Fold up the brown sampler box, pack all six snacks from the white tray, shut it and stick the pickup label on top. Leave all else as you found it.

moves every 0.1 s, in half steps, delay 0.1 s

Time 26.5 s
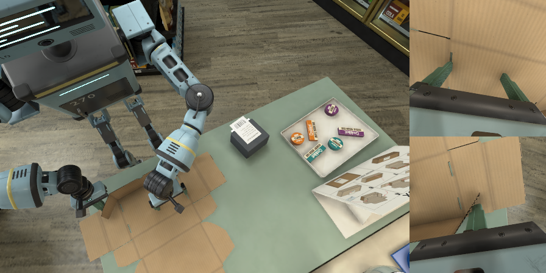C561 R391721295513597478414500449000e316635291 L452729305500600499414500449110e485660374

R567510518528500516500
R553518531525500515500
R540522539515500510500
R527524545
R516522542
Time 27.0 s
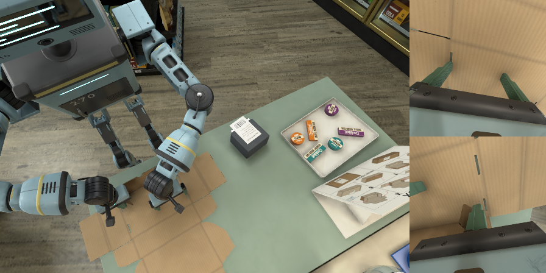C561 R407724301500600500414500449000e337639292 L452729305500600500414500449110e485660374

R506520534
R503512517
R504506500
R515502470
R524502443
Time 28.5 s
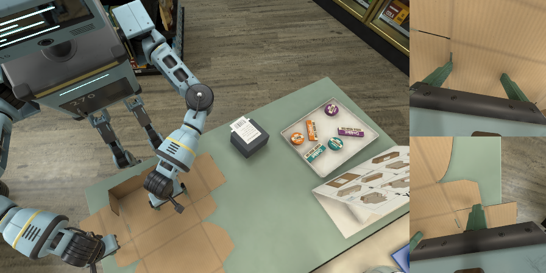C561 R403723257500600501414500449000e339645292 L452729305500600499414500449110e485660374

R497540483
R502530492
R502518496
hold
hold
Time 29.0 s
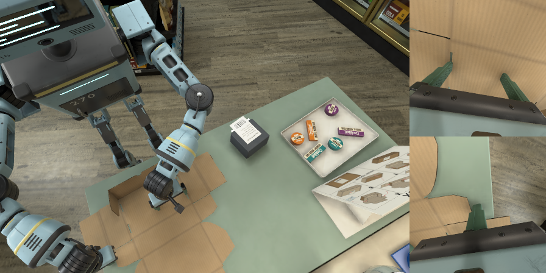C561 R401729252500600500414500449000e341650293 L452729305500600499414500449110e485660374

R508508502 L499532503
R515504505
R516502507
hold
hold
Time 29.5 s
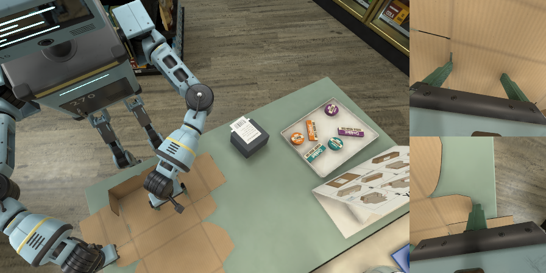C561 R402729253500600500414500449000e342650294 L452729305500600500414500449110e485660374

R505500501
R507498503
R508492502
R507488503
R508482502
R509478504
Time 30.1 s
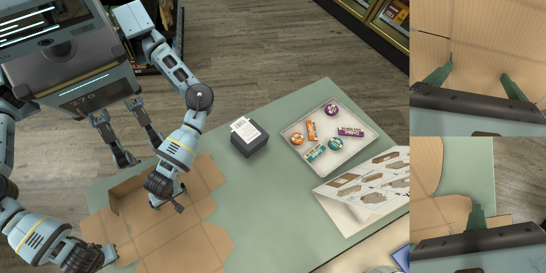C561 R402727253499600499414499449000e342649293 L452729305500600500414500449110e485660374

R512472504
R513470506
R520468509
R523470512
R531472517
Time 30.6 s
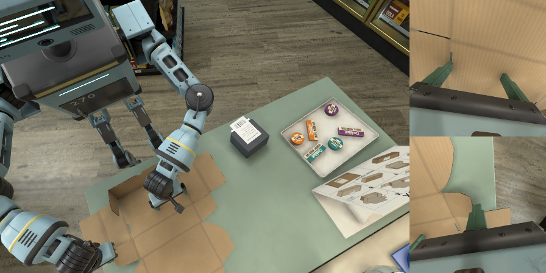C561 R404719254499600499414499449000e342644293 L452729305500600500414500449110e485660374

R537480520
R545492524
R551502528
R552504529
R552500529
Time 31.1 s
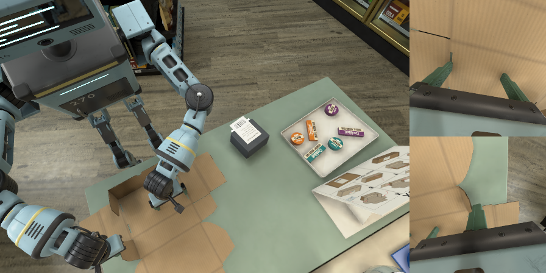C561 R413714259500600500414499449000e348642295 L452729305500600499414500449110e485660374

R551504528e541498518
R550510526
R549522524
R544532523
R534538517
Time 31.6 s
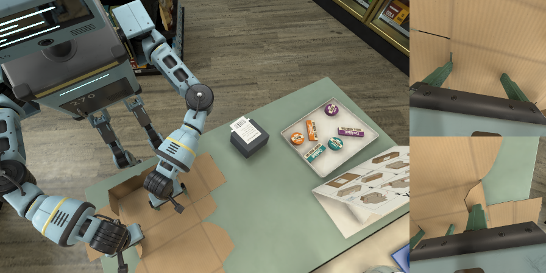C561 R427716267500600500414500449000e360644300 L452729305500600500414500449110e485660374

R526542512
R519542508
R511534503
R506520499
R502506499 L500528504
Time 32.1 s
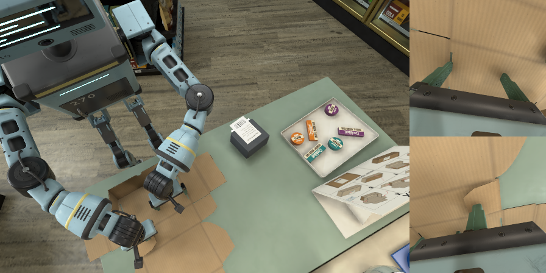C561 R433726271500600500414500449000e367651304 L452729305500600500414500449110e485660374

R490488503 L501510506
R476474510 L503490510
R465470519 L504470514500500500500
R460476531 L503454510500498500500
R462486534 L501470506
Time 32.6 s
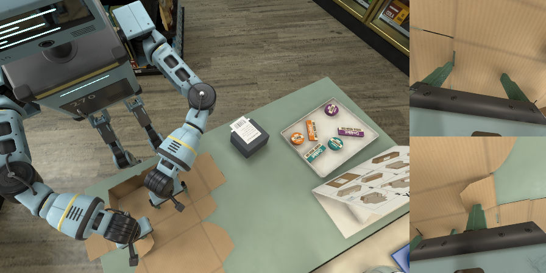C561 R429722273500600500414500449000e359646299 L452726307500600500414500449110e487658375

R466494529
R481500518
R494500506
hold
hold
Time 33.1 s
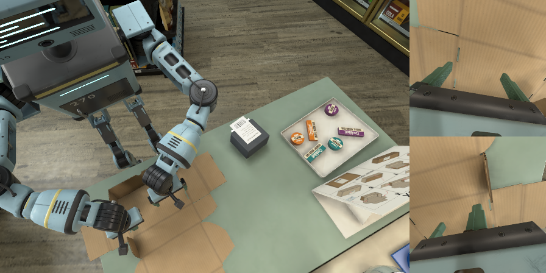C561 R422719280500600500414500449000e350641295 L452722308500600500414500449110e488656376

hold
hold
R499502503
hold
hold
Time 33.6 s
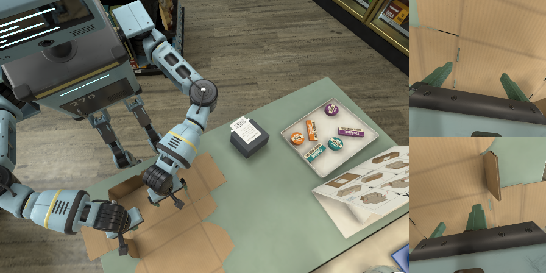C561 R422719280500600500414500449000e350641295 L452722308500600500414500449110e488656376

hold
R500500500500500500540 L501474509500500500460
R500500500500500500540 L501444521500500500460
R498500501500500500540 L501420532500500500460
R498502501500500500540 L499414545500500500460
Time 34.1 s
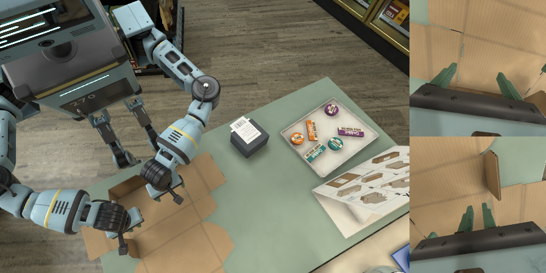C561 R422719280500600500414500449028e350641295 L452714311500600500414500449085e490654377

R500502500500500500540 L495432570497500499460
R502502503500500500540 L494460595496500498460
R504510519500500500540 L496484610495500496460e550486568
R506520534500500500532e507500503 L493496614493500497466e545490571
R509526542 L493500616493500497500
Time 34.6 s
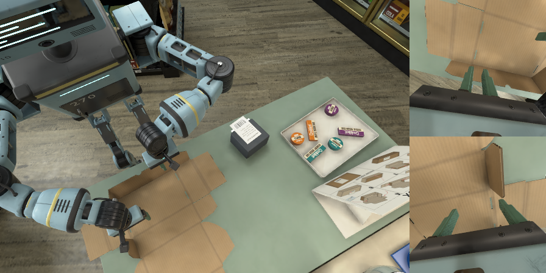C561 R422721282500600500414500449100e350642295 L451701334503600496414500449013e502646391

R510524540 L494504611492500495500
R505530527 L496528586488500491500
R503530512 L497550558481500488500
R501532502 L499568526477500486500
R500528500 L503576501476500487500
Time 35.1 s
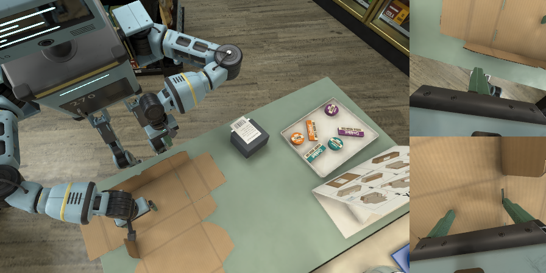C561 R424729290500600500414500449110e353644296 L450708357511598482414500449000e510649407

R500524500 L508566486482500490500
L512548481491500493500
L510526485496500498500
hold
hold
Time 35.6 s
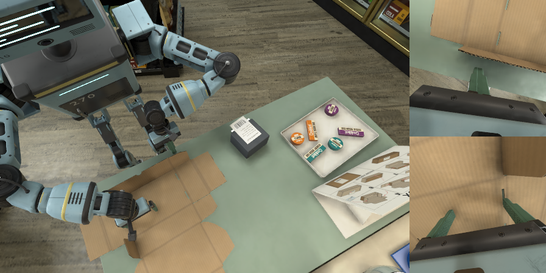C561 R424729290500600500414500449110e353645297 L452721354517594471414500449000e509658409

hold
hold
hold
L504502495
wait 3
L531500482
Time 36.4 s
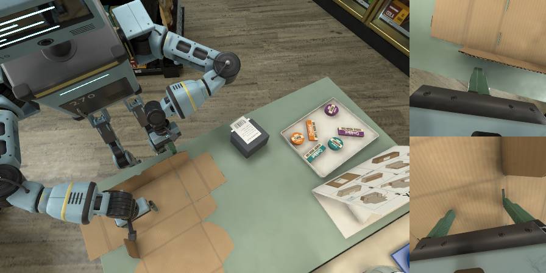C561 R424729290500600500414500449110e353645297 L452721354517594471414500449000e509658409

L556500464e513474522
L555500451500502500500e508478509
L539502444503502501500
L521502434510500506500
L505502422518498510500
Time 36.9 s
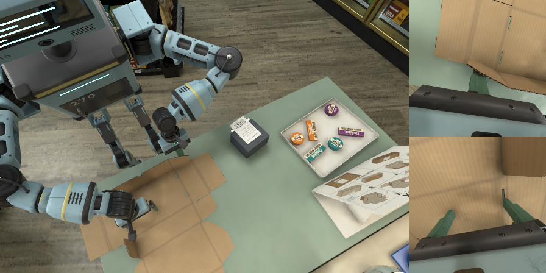C561 R424729290500600500414500449110e353645297 L462721345517594471413500450000e510655411

L483502424524500513500
L463504434528500516500
L451510453527500519500
L447516469524500516500
L447522485515500510500
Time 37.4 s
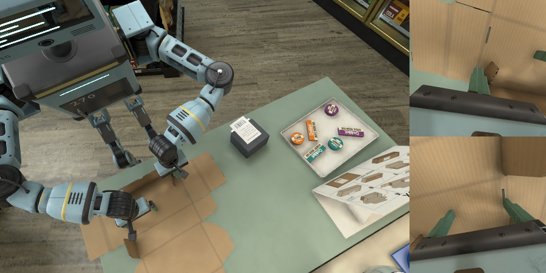C561 R424729290500600500414500449110e353645297 L456722327504600493414500449000e501655391

L450524498
L457522507
L467518511
L484512508
L499506498
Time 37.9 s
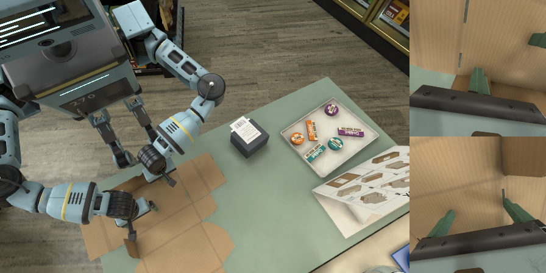C561 R424729290500600500414500449110e353645297 L443727327500600500414500449000e495659384

L520502474
L536502451
L552500439
L565496438
L588492452
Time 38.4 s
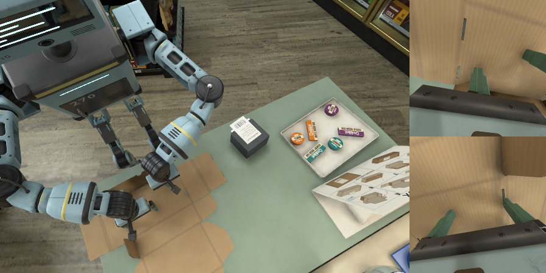C561 R424729290500600500414500449110e353645297 L449727319500600500414500449000e493659382

L606490471
L619490480
L620490479
L624492477
L614496481
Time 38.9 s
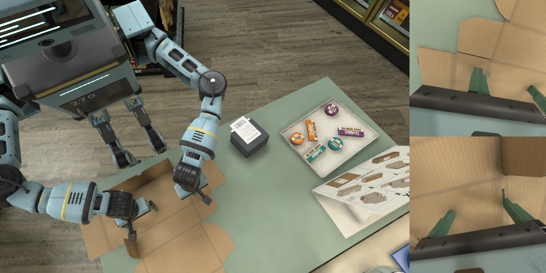C561 R424729290500600500414500449110e353645297 L478724310499600500414499449000e496656385

L579516488
L543534490
L515538494
L505530497
L502520499
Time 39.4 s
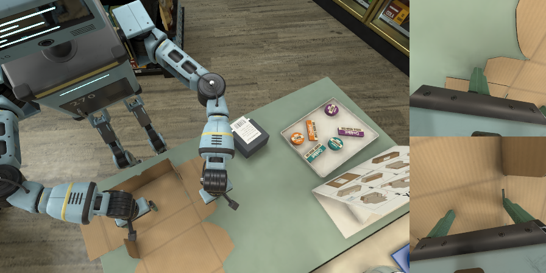C561 R424729290500600500414500449110e353645297 L496728307499600500414499449000e495658383

L501512497502500499500
hold
hold
R500526500 L493506492
R500528500 L485502486
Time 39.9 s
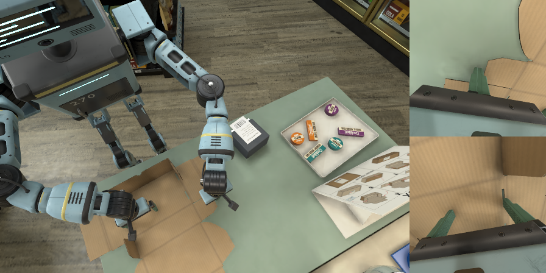C561 R424729290500600500414500449110e353645297 L496729307500600500414500449000e494658383

L485502486
hold
L493502492498500501500
hold
hold
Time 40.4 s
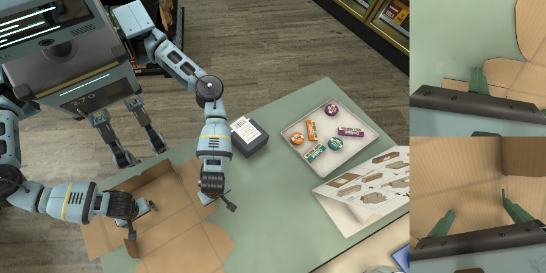C561 R424729290500600500414500449110e353645297 L495729307501600501414501449000e493658381

L493500492
L493496492
L493490492
L493486492
L493482492
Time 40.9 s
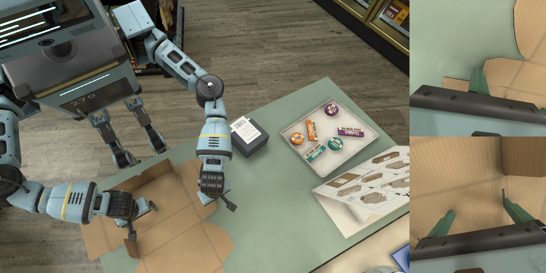C561 R424729290500600500414500449110e353645297 L495728306501600501414501449000e493658382

L492478491
L489472490
L486468488
L482468485
L478468483
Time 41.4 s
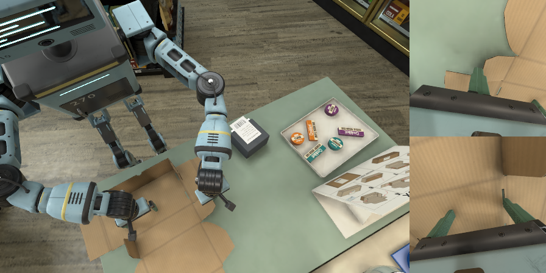C561 R424729290500600500414500449110e353645297 L493720306501600501414501449000e494655382

L471472478
L466480474
L456490470
L450502467
L451504469
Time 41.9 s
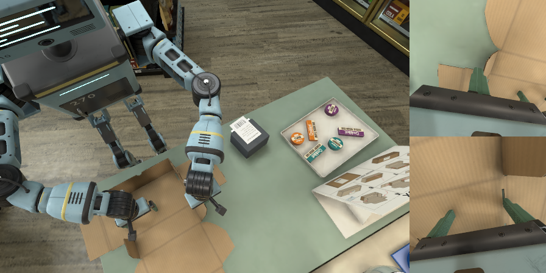C561 R424729290500600500414500449110e353645297 L484714300501600500414501449000e491651377

L453500468
L453504468
L453512468
L456522470
L460530473
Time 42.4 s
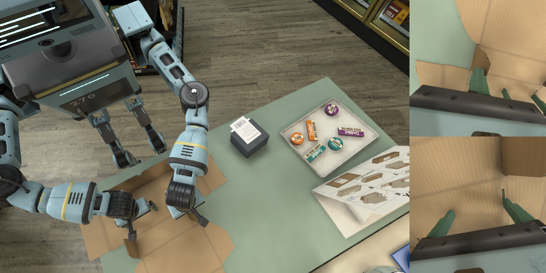C561 R424729290500600500414500449110e353645297 L471715292500600500414500449000e482652369

L468538477
L475544482
L486542488
L492534491
L497520495
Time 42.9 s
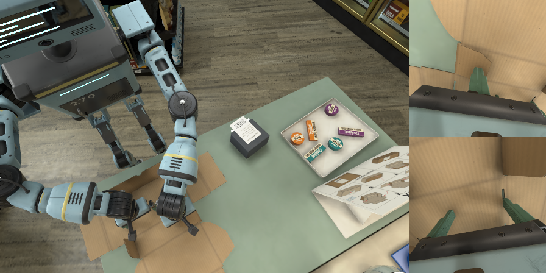C561 R424729290500600500414500449110e353645297 L464725288500600500414500449000e472657364

L501504497
L508476498
L513448499
L519424500
L524416502
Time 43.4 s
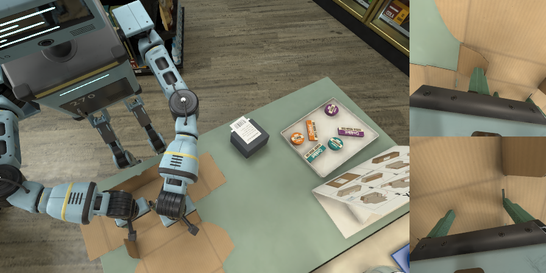C561 R424729290500600500414500449110e353645297 L465718288500600500414500449000e473655364

L538432505499500498500
L549456508496500498500
L555478509495500499500
L550490510495500499500
L531498505
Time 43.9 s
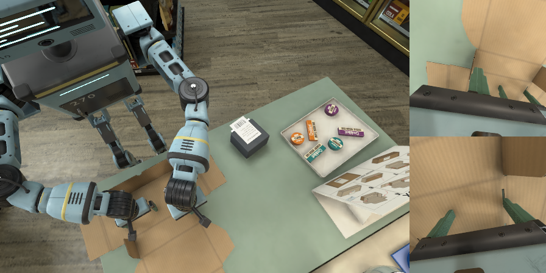C561 R424729290500600500414500449110e353645297 L476704291502600496414500449000e482647369

hold
hold
hold
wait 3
L502506496
hold
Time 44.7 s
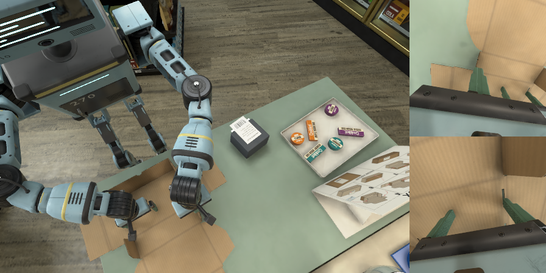C561 R424729290500600500414500449110e353645297 L479703291502600496414500449000e484646371

L501506497
hold
hold
R502504503 L503502498500500500540
R508484509 L502504496
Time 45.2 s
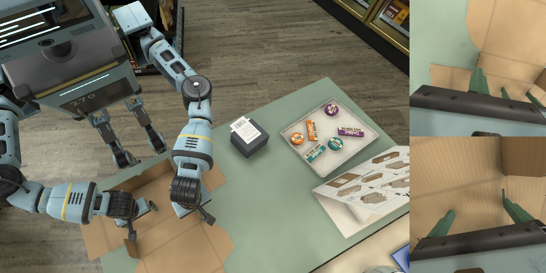C561 R424729290500600500414500449110e353645297 L479704291502600496414500449000e484646370

R523478526 L501514495
R533486539 L500524496
R529508536 L500534496
R521522523 L500536496
R511532510 L501536497
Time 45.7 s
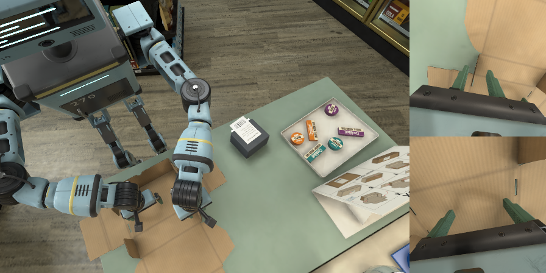C561 R429726297500600500414500449110e358644299 L479708290502600495414500449040e483649370

R502532503 L501528497
R498528501 L502518499
L502510499
hold
hold
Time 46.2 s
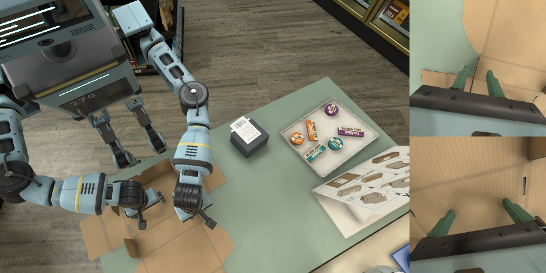C561 R431729298500600499414500449110e359646300 L479714290502600495414500449040e481652369

hold
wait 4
L502500496500500500460
hold
hold
L502504499
